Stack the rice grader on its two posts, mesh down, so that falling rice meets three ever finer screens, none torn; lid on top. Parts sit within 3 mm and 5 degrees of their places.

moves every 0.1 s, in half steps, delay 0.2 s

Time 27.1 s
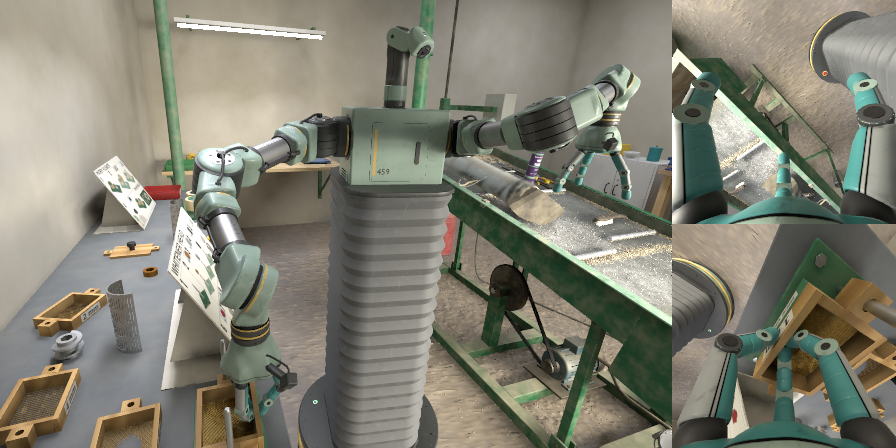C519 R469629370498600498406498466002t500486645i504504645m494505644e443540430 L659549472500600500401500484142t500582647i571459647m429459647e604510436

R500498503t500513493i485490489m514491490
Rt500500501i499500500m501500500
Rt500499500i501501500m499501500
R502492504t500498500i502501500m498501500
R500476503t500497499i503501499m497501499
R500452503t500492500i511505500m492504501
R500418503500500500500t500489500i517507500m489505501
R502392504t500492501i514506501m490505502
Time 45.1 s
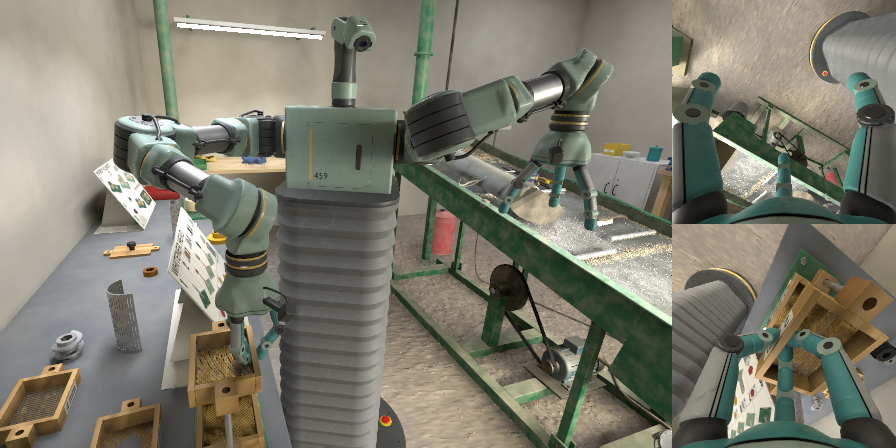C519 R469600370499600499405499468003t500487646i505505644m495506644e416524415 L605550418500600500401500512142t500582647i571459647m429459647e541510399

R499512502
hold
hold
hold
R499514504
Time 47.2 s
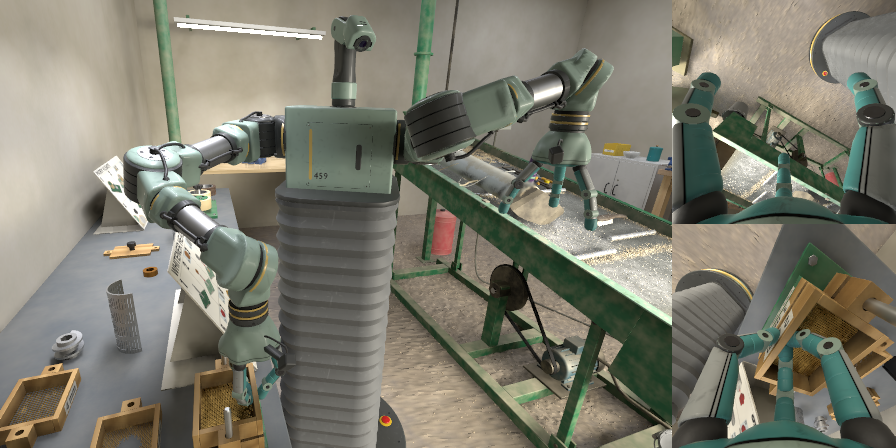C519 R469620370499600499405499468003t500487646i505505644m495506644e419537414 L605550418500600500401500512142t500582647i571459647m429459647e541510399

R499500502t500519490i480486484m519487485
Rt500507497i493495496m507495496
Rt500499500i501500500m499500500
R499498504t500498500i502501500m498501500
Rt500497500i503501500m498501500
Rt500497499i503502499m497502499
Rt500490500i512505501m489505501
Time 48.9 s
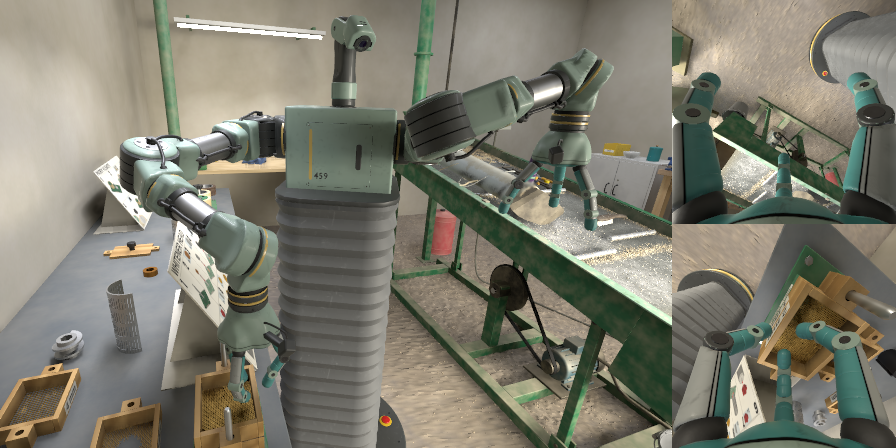C519 R469612370499600498405499468033t500475647i521512647m479512647e417532414 L605550418500600500401500512142t500582647i571459647m429459647e541510399

R390446522
R371478525
R364494527
R364498527
R365496526500498500500
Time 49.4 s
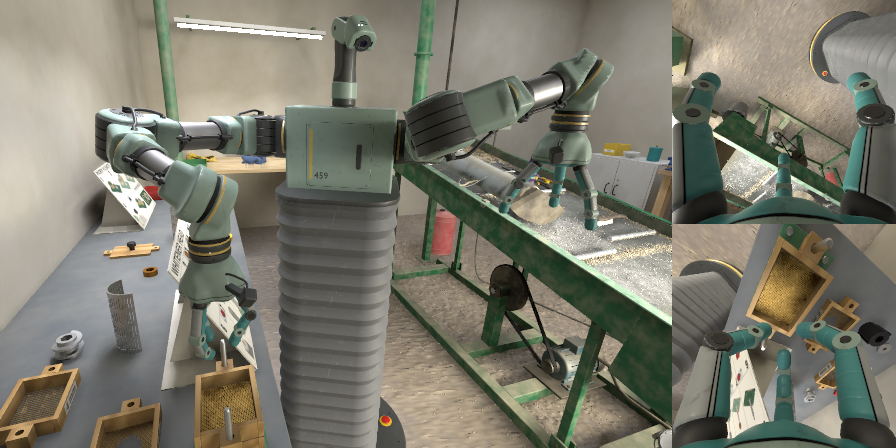C519 R452595373499600499406499467033t500475647i522512647m479512647e403521422 L605550418500600500401500512142t500582647i571459647m429459647e541510398

R367496527
R367496527
R367498527500498500500
R365498526
R365502526
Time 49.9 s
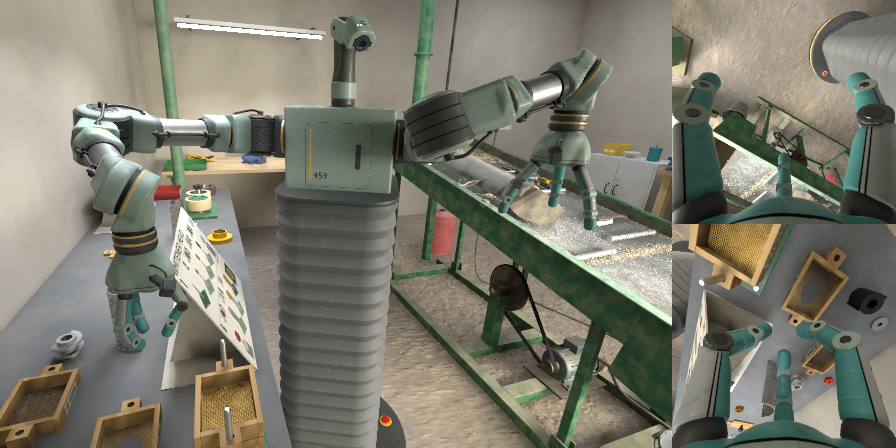C519 R423595377500600499406499466033t500475647i522512647m479512647e386520436 L604549418500600500401500512142t500582647i571459647m429459647e541510398

R367506527502498501500
R371522525
R377540523
R394562520
R413582519500500500500
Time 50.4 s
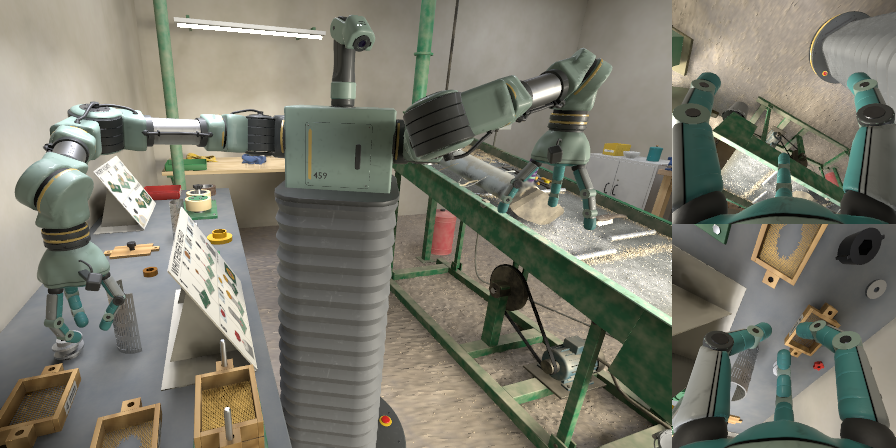C519 R395597382500600500406500465033t500475647i522512647m479512647e375521448 L604549418500600500401500512142t500582647i571459647m429459647e541510398

R438596516
R457604510500498500500
R478594506
R492576504
R500546503
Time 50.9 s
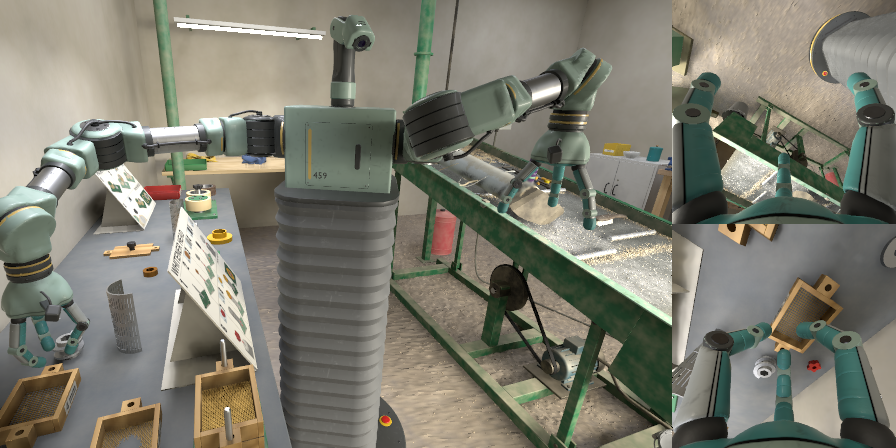C519 R376614385500600500406501465033t500475647i522512647m479512647e373530451 L604549418500600500401500512142t500582647i571459647m429459647e541510398

R502520504
hold
hold
hold
hold
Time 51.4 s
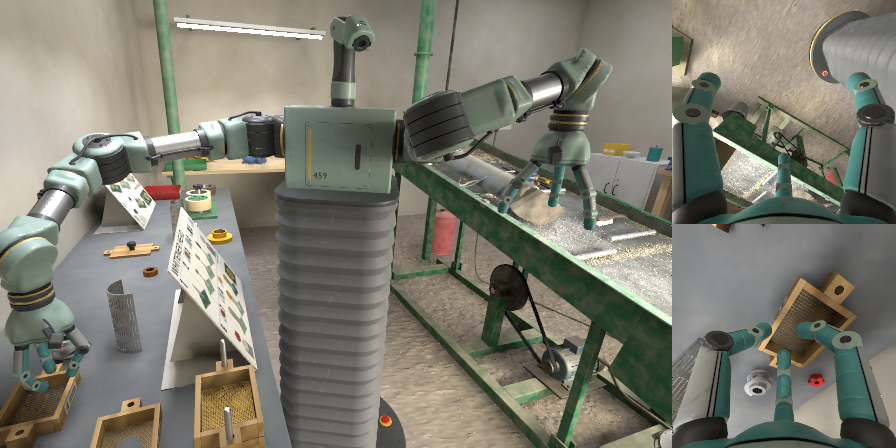C519 R375625385500600500407500464033t500475647i522512647m479512647e375536450 L604549418500600500401500512142t500582647i571459647m429459647e541510398

hold
hold
R506496502
hold
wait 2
R505516504t500502500i498499500m501499500
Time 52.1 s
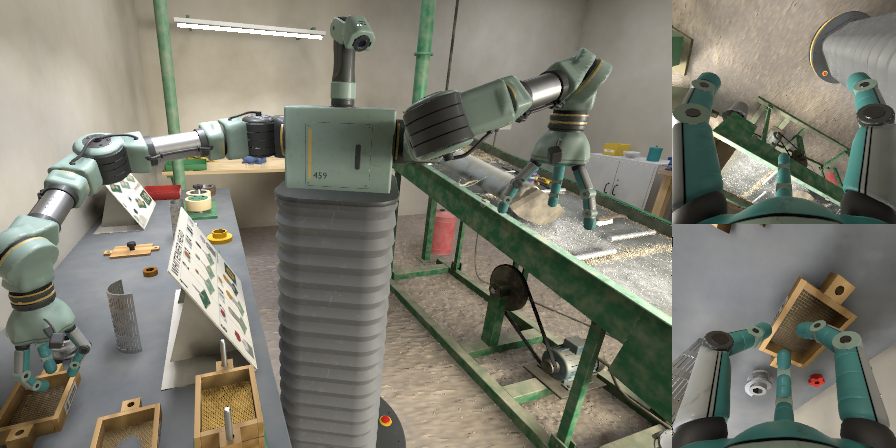C519 R375625385500600500407500464033t500475647i522512647m479512647e375536450 L604549418500600500401500512142t500582647i571459647m429459647e541510398

R505534506499502502500t500503499i496498499m504498499
R505552506t500507498i492496497m508495497
R504552505t500501500i499500500m501500500
R502550504t500499501i502501501m498501501
R502542504t500502501i500500502m501500502
R503528502t500504501i497498501m503498501
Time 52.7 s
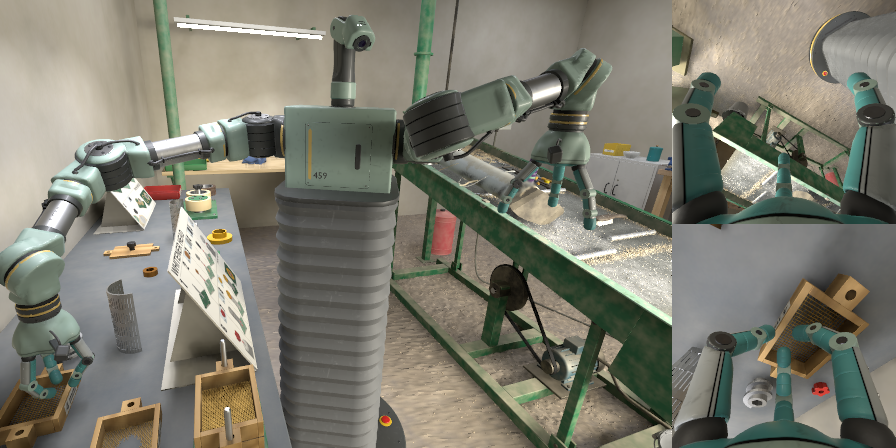C519 R375632385500600500406500465022t500480646i516510645m484509645e376541449 L604549418500600500401500512142t500582647i571459647m429459647e541510398

R506514502t500505500m504497500
Rt500505500i495497500m505497500
Rt500506500i495497500m505497500
R502498504t500503500i495497500m505497500
Rt500500499i495497499m501499499
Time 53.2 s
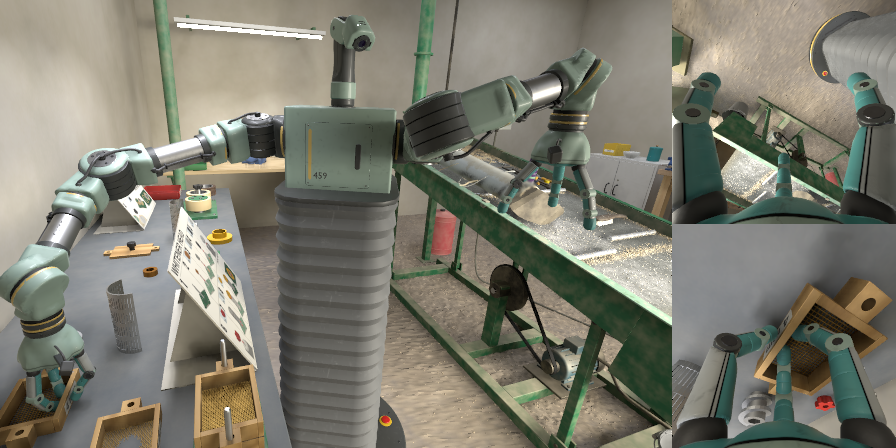C519 R376639385500600500406500465018t500483647i515509647m485508647e378545447 L604549418500600500401500512142t500582647i571459647m429459647e541510398

Rt500499499i494496499
hold
Rt500507497i494496496m507495496
Rt500518491i484489488m520488488
Rt500526485i475484478m529483479
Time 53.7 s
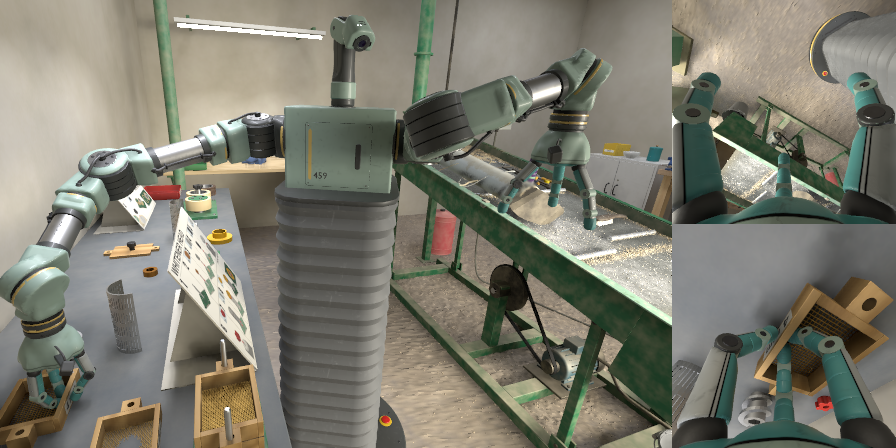C519 R376639386500600500406500465012t500483647i509506647m488507646e378545448 L604549418500600500401500512142t500582647i571459647m429459647e541510398

Rt500528483i476482478m526483479
Rm523483480
Ri474483477
Rt500526484m522482480
R503490502
